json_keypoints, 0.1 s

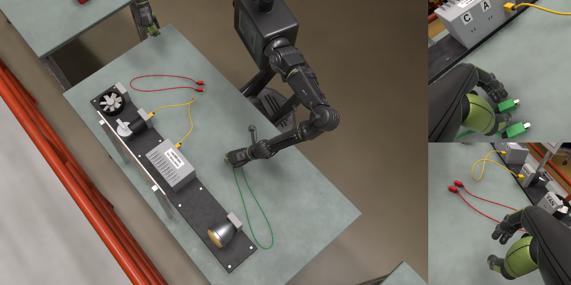R 424 -332 161, -28 14 -95, 45 89 0, 25, tips 15 27 124, 24 66 125, 6 67 125, -10 40 66, -21 39 60. L 344 391 25, -5 -32 -95, -99 13 1, 22, tips 15 -28 124, 24 -65 126, 6 -65 125, -10 -40 66, -22 -39 59. Base. Camera 668 1031 1787, -14 -38 -91, -91 41 -3
{"right": {"points": [458.3, -349.3, 275.0, 414.4, -351.9, 161.2, 434.3, -312.0, 161.3], "thumb": [14.9, 26.9, 123.8], "index": [24.1, 66.3, 124.9], "middle": [6.2, 66.6, 125.1], "ring": [-9.7, 39.9, 65.9], "little": [-21.3, 38.8, 59.7]}, "left": {"points": [349.9, 429.3, 138.7, 323.1, 394.0, 25.2, 365.0, 388.6, 24.9], "thumb": [14.9, -28.1, 124.3], "index": [23.6, -65.4, 125.7], "middle": [6.1, -65.3, 125.2], "ring": [-9.8, -40.2, 66.5], "little": [-21.6, -39.1, 59.3]}, "base": [0.0, 0.0, 0.000]}

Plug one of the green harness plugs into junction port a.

{"right": {"points": [458.2, -349.4, 275.0, 414.3, -352.0, 161.2, 434.2, -312.1, 161.3], "thumb": [15.1, 26.9, 123.9], "middle": [6.3, 66.5, 125.2], "ring": [-9.7, 39.9, 65.6], "little": [-21.0, 38.9, 59.2]}, "left": {"points": [349.2, 427.9, 133.3, 322.3, 392.3, 19.9, 364.5, 387.0, 19.6], "thumb": [15.0, -27.9, 124.3], "index": [23.6, -66.1, 125.5], "middle": [6.0, -65.0, 124.8], "ring": [-10.4, -40.2, 66.4], "little": [-20.9, -39.8, 59.7]}, "base": [0.1, -0.1, -0.001]}
